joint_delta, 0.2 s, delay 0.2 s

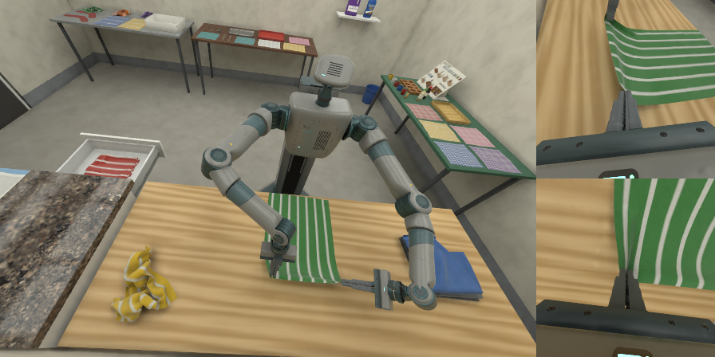R joints 96 28 -107 89 -98 68 64, 732 -145 881, 26 0 -97, 1 100 1, 3. L joints 79 27 -85 43 130 -85 -79, 740 159 878, -22 -70 -68, -97 9 21, 2. Torso joints 665. Base. Camera 952 -241 1752, -63 3 -77, -8 99 11

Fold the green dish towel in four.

R501501500503499501502503 L501502500504500501502498 B564500500
